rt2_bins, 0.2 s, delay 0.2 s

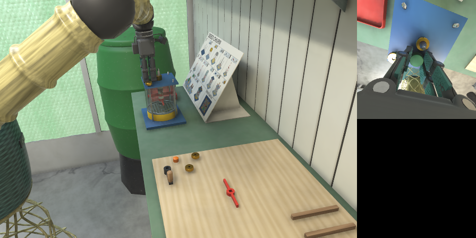R 664 136 190, 0 1 -100, -10 -100 -1, 27. Base. Camera 445 -900 555, 26 84 -47, 94 -33 -6

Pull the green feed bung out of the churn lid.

0 128 128 138 128 128 128 255 128 128 128
